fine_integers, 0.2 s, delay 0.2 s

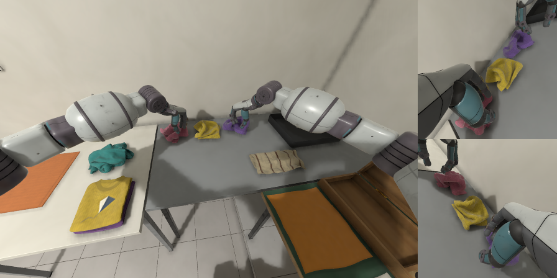R 829 -295 944, 1 0 -100, 88 47 1, 36, tips 22 30 153, 30 86 155, 6 86 155. L 842 35 944, 1 0 -100, -84 55 -1, 31, tips 21 -33 153, 30 -85 155, 6 -85 155. Base. Head -10 42. Camera 212 -14 1416, 73 -13 -67, -17 -98 0
82907,-29491,94437,16112,26829,114,3590,2158,2962,15314,2952,8608,15451,577,8576,15459,84161,3499,94416,-14893,27606,-79,3146,2142,-3273,15312,2997,-8453,15464,604,-8466,15451,0,0,0,-1747,7344

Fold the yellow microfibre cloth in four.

82939,-29542,94407,16115,26832,125,3599,2182,2976,15312,2952,8551,15450,571,8649,15466,86864,20,92981,-16577,26643,-97,3115,2192,-3183,15306,2999,-8311,15419,603,-8357,15405,-5,-4,0,-1757,7346
